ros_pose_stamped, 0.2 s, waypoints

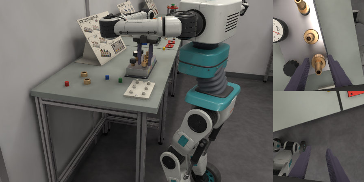R 299 -399 1027, 0 0 -100, -5 -100 0, 40. L 343 84 931, 0 0 -100, -96 -28 0, 47. Base. Camera -396 1185 1390, 53 -73 -43, -81 -59 2
right_pose: {position: {x: 0.2993, y: -0.3994, z: 1.0275}, orientation: {x: -1.000, y: 0.023, z: 0.000, w: 0.000}}
right_gripper: {position: 0.0395}
left_pose: {position: {x: 0.3430, y: 0.0843, z: 0.9314}, orientation: {x: 0.799, y: -0.602, z: -0.001, w: 0.000}}
left_gripper: {position: 0.0473}
base: {forward: 0.0000, left: 0.0000, turn_left: 0.000}

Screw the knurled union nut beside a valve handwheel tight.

right_pose: {position: {x: 0.2994, y: -0.3994, z: 1.0276}, orientation: {x: -1.000, y: 0.023, z: 0.000, w: 0.000}}
left_pose: {position: {x: 0.3430, y: 0.0841, z: 0.9314}, orientation: {x: 0.911, y: -0.413, z: -0.001, w: 0.000}}
